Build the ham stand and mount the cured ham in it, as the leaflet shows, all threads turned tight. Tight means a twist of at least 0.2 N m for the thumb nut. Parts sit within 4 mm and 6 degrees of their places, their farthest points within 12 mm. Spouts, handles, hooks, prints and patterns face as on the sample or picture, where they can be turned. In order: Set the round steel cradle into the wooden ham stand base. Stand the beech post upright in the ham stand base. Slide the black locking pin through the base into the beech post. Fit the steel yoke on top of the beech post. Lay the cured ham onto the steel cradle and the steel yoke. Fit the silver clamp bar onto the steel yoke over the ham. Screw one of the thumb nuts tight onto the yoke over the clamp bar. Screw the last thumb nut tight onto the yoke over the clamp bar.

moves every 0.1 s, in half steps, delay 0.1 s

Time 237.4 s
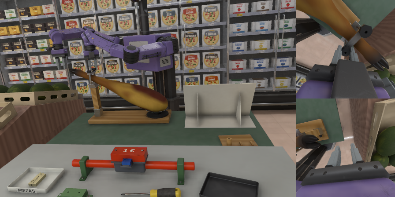C517 R351552649500600499402501519033e385498726 L406558640500600500405500470026e474533600

hold
L503500499500498500511
hold
hold
hold
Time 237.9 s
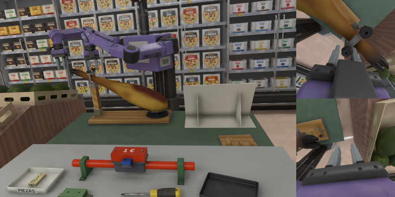C517 R351552649500600499402501519033e385498726 L406558639500600500405500469037e474533600

L499500502500496500500
L499500502500474500500
L500500500500444500500
L501500498500410500500e505470487
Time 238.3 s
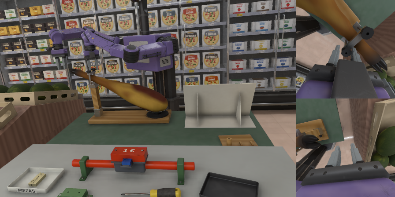C517 R351552649500600499402501519033e385498726 L406558640500600500410500455037e474531599

L500498500502384501500
L500498500502372501500
L500498500500366500500e511450489
L502500501500366500500
